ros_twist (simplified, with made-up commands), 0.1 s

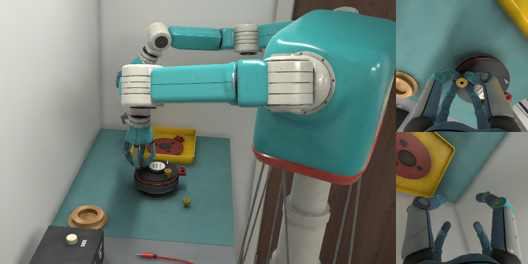R 647 -120 212, 40 11 -91, 89 18 42, 70, tips 0 -41 123, 42 0 123, 0 42 123, -41 0 123. L 490 71 86, 0 0 -100, 30 -95 0, 16, tips 0 14 123, 15 0 123, 0 -15 123, -14 0 123. Base. Camera -169 1128 801, 37 -82 -44, -90 -44 7

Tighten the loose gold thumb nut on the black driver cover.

right_twist: {linear: {x: 0.000, y: 0.000, z: 0.000}, angular: {x: 0.00, y: 0.00, z: 0.00}}
right_gripper: {position: 0.070}
right_thumb: {thumb_x: 0.000, thumb_y: 0.000, thumb_z: 0.000}
right_index: {index_x: 0.000, index_y: 0.000, index_z: 0.000}
right_middle: {middle_x: 0.000, middle_y: 0.000, middle_z: 0.000}
right_ring: {ring_x: 0.000, ring_y: 0.000, ring_z: 0.000}
left_twist: {linear: {x: 0.000, y: 0.000, z: 0.000}, angular: {x: 0.03, y: -0.04, z: -2.13}}
left_gripper: {position: 0.001}
left_thumb: {thumb_x: 0.000, thumb_y: 0.000, thumb_z: 0.000}
left_index: {index_x: 0.000, index_y: 0.000, index_z: 0.000}
left_middle: {middle_x: 0.000, middle_y: 0.000, middle_z: 0.000}
left_ring: {ring_x: 0.000, ring_y: 0.000, ring_z: 0.000}
cmd_vel: {linear: {x: 0.000, y: 0.000}, angular: {z: 0.00}}
